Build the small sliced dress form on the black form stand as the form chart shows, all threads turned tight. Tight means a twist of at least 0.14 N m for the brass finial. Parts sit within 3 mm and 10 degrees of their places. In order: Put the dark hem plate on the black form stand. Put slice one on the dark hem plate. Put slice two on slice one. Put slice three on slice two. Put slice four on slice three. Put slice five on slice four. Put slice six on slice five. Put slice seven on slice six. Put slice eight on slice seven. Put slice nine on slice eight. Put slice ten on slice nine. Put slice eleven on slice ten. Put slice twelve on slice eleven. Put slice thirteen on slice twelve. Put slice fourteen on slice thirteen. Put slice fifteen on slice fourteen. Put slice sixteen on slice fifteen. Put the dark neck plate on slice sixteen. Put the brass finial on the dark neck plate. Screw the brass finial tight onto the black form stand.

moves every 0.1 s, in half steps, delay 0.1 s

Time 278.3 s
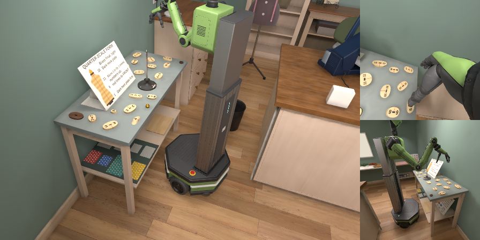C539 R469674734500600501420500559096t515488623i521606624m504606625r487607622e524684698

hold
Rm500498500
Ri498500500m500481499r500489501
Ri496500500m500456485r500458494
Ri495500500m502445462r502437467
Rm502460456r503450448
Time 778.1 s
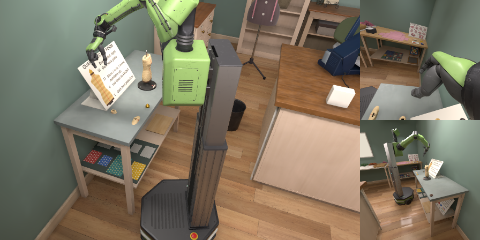C539 R407676565521592467438486423036t515509625i515578625m506544574r490541566e470597605

R522606493491536495500
R526602493493538495500i500503500
R531598493496538494500
R536592495496538494500
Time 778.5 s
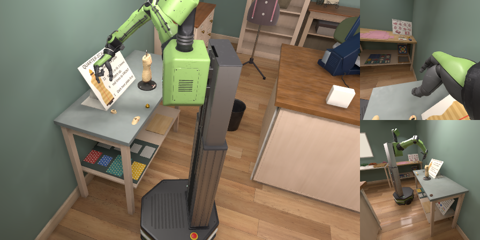C539 R412697563515589457420485442035t515512625i515581625m506544575r490540566e477612612

R541588494497538492500
R545584496498538493500
R547580495501538492500
R551574496502538490500
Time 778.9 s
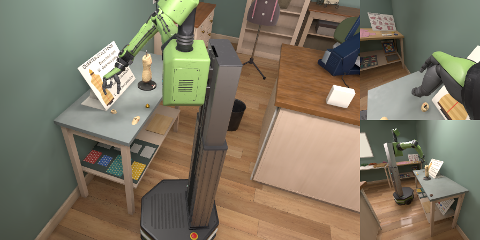C539 R421715562507588452406489467035t515512625i515581625m506544575r490540566e487626616

R555570498502536488500
R558566499504536489500
R561560498505536487500
R565556498506536485500
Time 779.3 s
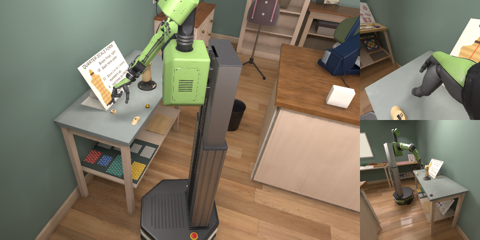C539 R433729562502588453400498492035t515512625i515581625m506544575r490540566e500638617

R569552499506534485500
R573548500508534484500
R572542502508532484500
R561532502508526486500
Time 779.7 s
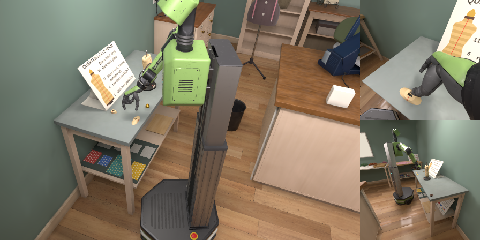C539 R448739562501590457402509517035t515512625i515581625m506544575r490540566e515647615

R545522500506518490500
R523510501502510494500
R508504501
R502500501501500498500
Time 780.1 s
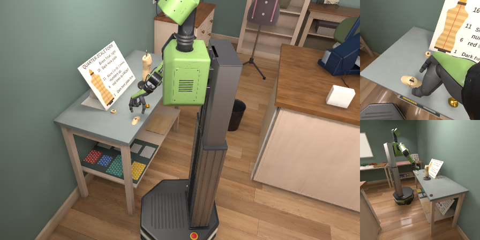C539 R454742562501591459404513526035t515512625i515581625m506544575r490540566e521650613

R500500500
hold
hold
R498504499499500504500
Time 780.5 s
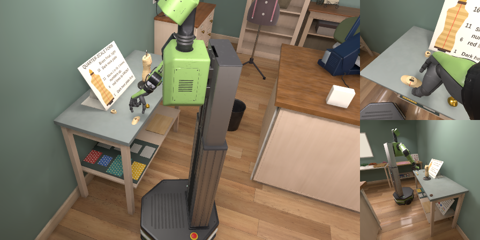C539 R454742562502592460404513526035t515512625i515581625m506544575r490540566e521649613

R499508497495498507500
R499512497494498510500
R498516495493500512500
R498518493495500513500
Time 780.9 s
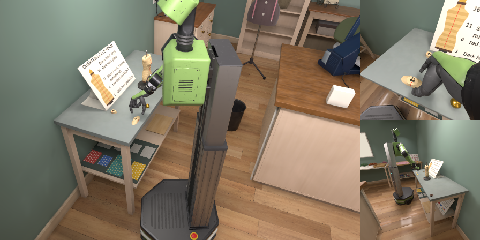C539 R453744562496590456404508525035t515512625i515581625m506544575r490540566e527655610

R498518493496500511500
R498518493498502512500
R497518490498504512500
R498520489500504511500
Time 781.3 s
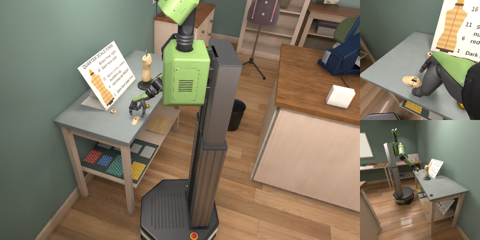C539 R453748560488588454403501526035t515512625i515581625m506544575r490540566e536663603

R497520486500504511500
R498518489501504509500
R497512490
R500506496501502503500
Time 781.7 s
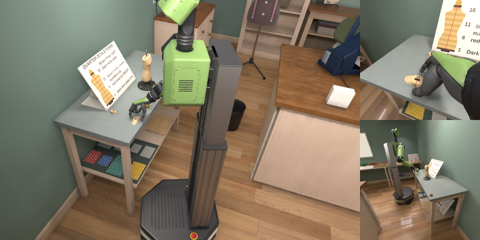C539 R452752558482587455404495528035t515512625i515581625m506544575r490540566e541671596

hold
hold
Rt500504500i500496500
Rt500512500i500488500
Ri500488500
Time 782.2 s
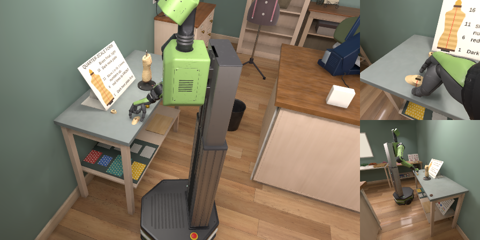C539 R452752558481587455404494529029t515516625i515577625m506544575r490540566e542671595

Rt499511500i500488500
Rt499510500i500495500
Rt499504500i500495500
Rt500502499i501495499m500500499
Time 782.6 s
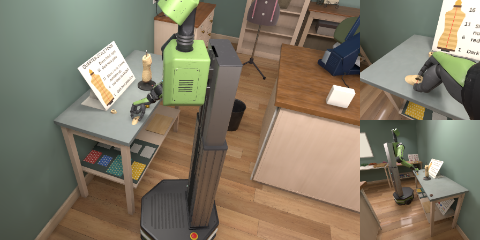C539 R452752558481587455404494529015t515526625i515568626m506544575r490540566e542671595

Rt501508497i502488497m500500497r500500498
Rt501513496i502484495r500500497
Rt501509498i501491498m500500497r500500497
R500496500500500500500t500507499i500494499m500500497r500500497
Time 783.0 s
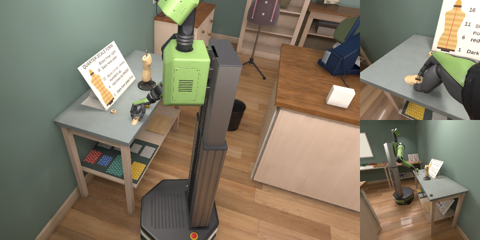C539 R452752558481587455404494529014t515525624i515565625m506544572r490540563e542671595

R499476502498496493500m500500497r500500497
R497460501498494489500m500500497r500500497
R496468499499494491500i501493498m500500497r500500497
R499486497
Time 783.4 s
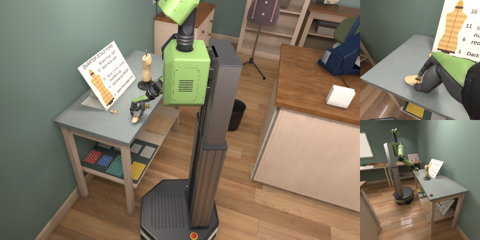C539 R452746558487588454403500526014t515525625i515566626m507544568r490540559e536664603

Rm500500497r500501498
hold
R497498501
R488492508498496499500m500501498r500501499
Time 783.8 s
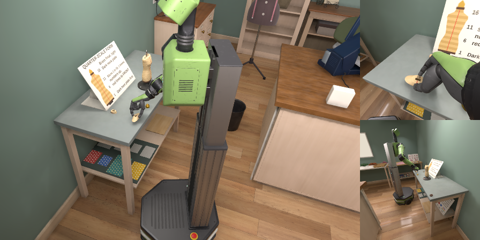C539 R452746558488588454403500525015t515525625i515566625m507544565r490541558e535663603

R476484518498492499500
R462482537496488500500
R451482554495486502500
R450486568495486502500
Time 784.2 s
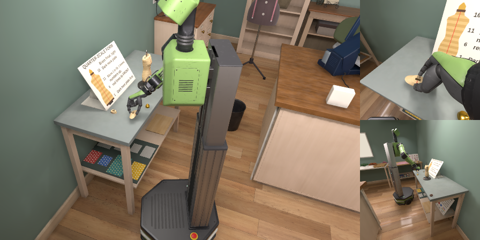C539 R445742564491587451402500518015t515525625i515566625m507545563r490542557e523655611

R456488575494488500500
R465488579494492498500
R473486582495494496500t501509498i501492498r500501499
R481486587495496492500t501510497i502490497
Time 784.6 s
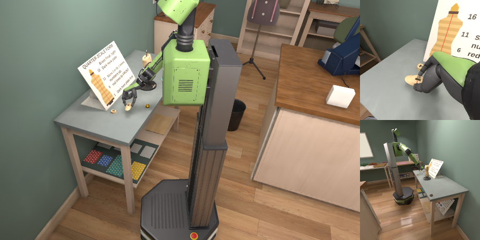C539 R437740581496584447401502511015t515525625i515566625m507545563r490543557e510645616

R488486586494496487500t501509498i502492498
R493488572496498488500t501506498i501494498
R499490553497500492500
R500494528
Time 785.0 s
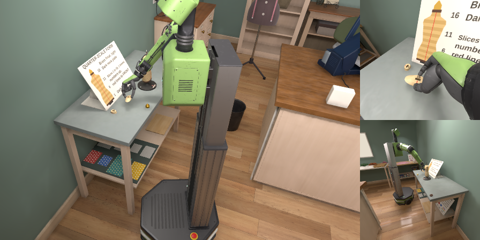C539 R436737596503583444401510509015t516525624i515566625m507545563r490543556e503639617

R501498509501500498500i501494499
hold
R501500498
hold
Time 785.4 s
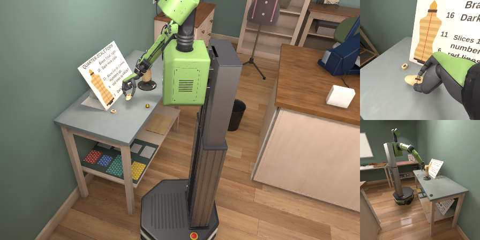C539 R436737597504583444401511509015t516525624i515566625m507545563r490543556e502638617

R501492498e500494500
R500480500e500480500
R501466498e500466500
R501454498e498458499
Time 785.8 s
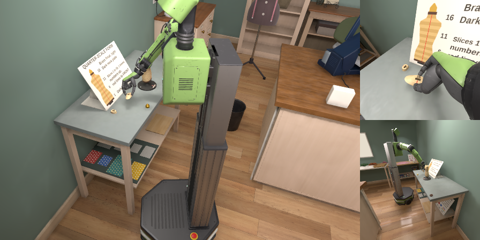C539 R436733597504583444401511509015t516525624i515566625m507545563r490543556e502635617

R501442498e496450500
R502440501e494448500
R502442501e496450500
R503448499e500454500
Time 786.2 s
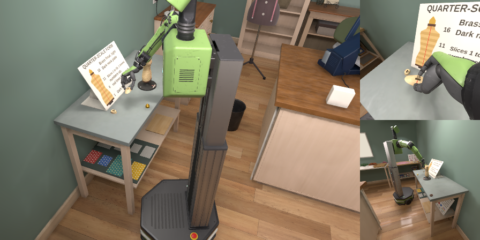C539 R436722597505582443401512508015t516525624i515566625m507545563r490543556e501624617

R503448497e500454500
R505446498e500454500
R505446498e500454500
R504450500e500454500
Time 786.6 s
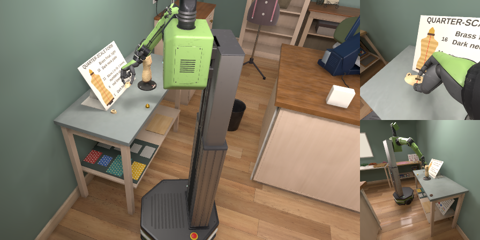C539 R436712597505582443401512508015t516525624i515566625m507545563r490543556e501614617

R503450499e500454500
R503450499e500454500
R503456499e504456500
R503468499e506468500
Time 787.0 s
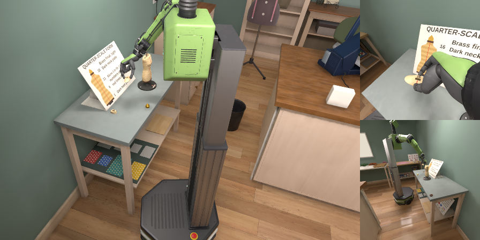C539 R436703597505582444401511508015t516525624i515566625m507545563r490543556e502605617

hold
hold
hold
hold
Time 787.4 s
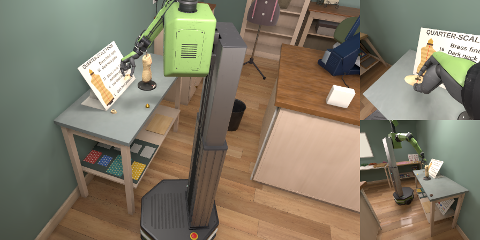C539 R436701597504583444401511509015t516525624i515566625m507545563r490543556e502603617

hold
R498494523501500498500
R496488550503500497500
R494480577503500497500
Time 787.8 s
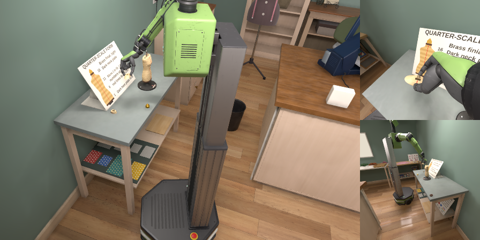C539 R436700601505583445401512509015t516525624i515566625m507545563r490543556e501602617

R494474592505502498500
R496466599505502498500
R499460596504502500500
R505456592504504501500
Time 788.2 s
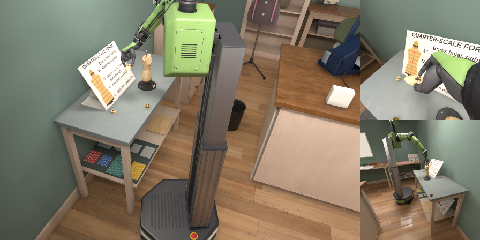C539 R435694621505585447401513511015t516525624i515566625m507545563r490543556e497599617

R509452592504504501500t501508499i501491498
R517452588505504504500t501510498i501489497
R526452587504506506500t501512498i501488497
R543456583502510507500t501514497i502487496
